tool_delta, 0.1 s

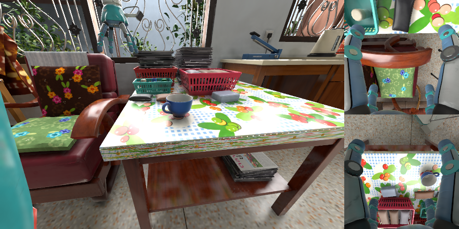R 202 -148 178, 0 100 0, -79 0 61, 126, tips 0 -73 123, 72 0 123, 0 72 123, -72 0 123. L -200 -27 507, 0 100 -2, 78 -1 -62, 126, tips 0 73 123, 73 0 123, 0 -73 123, -73 0 123. Camera 179, 0 45 90, 100 0 0

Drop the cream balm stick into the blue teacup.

R500500500500500500500 L504499502500500500492t500491500i491500500m500509500r509500500
